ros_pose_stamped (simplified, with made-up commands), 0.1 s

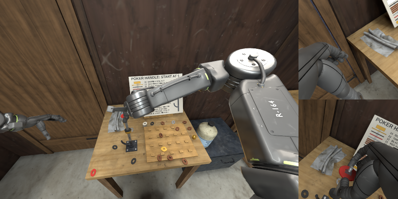R 464 32 271, 5 35 -93, 100 -6 3, 12, tips 14 22 90, 15 55 92, 6 38 52, -8 36 47, -18 35 43. L 521 371 201, -9 -33 -94, -97 26 0, 81, tips 13 10 103, 18 -89 104, 3 -90 105, -11 -90 102, -24 -88 86. Base. Camera 138 -16 621, 76 -16 -62, -21 -98 0
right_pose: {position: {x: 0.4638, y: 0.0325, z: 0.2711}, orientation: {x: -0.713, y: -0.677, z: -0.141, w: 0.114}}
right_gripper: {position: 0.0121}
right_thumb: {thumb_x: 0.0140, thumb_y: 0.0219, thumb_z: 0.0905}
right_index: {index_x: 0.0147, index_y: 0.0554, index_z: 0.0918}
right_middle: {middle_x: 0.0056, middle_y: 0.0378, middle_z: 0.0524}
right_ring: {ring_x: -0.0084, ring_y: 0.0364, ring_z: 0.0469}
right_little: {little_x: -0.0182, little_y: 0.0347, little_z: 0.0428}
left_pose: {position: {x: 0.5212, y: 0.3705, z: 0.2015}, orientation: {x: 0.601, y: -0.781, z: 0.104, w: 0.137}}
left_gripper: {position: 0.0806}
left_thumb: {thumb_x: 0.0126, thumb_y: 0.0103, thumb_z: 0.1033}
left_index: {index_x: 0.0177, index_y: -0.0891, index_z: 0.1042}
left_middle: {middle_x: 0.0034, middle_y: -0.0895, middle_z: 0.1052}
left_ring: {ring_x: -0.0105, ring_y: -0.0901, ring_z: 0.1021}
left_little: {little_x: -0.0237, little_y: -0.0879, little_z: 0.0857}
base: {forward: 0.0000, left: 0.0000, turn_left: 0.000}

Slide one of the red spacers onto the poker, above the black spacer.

right_pose: {position: {x: 0.4636, y: 0.0322, z: 0.2396}, orientation: {x: -0.711, y: -0.676, z: -0.151, w: 0.121}}
right_gripper: {position: 0.0000}
right_thumb: {thumb_x: 0.0141, thumb_y: 0.0264, thumb_z: 0.0892}
right_index: {index_x: 0.0149, index_y: 0.0494, index_z: 0.0898}
right_middle: {middle_x: 0.0057, middle_y: 0.0378, middle_z: 0.0524}
right_ring: {ring_x: -0.0086, ring_y: 0.0358, ring_z: 0.0465}
right_little: {little_x: -0.0176, little_y: 0.0339, little_z: 0.0435}
left_pose: {position: {x: 0.5212, y: 0.3707, z: 0.2015}, orientation: {x: 0.601, y: -0.781, z: 0.104, w: 0.137}}
base: {forward: 0.0000, left: 0.0002, turn_left: 0.000}
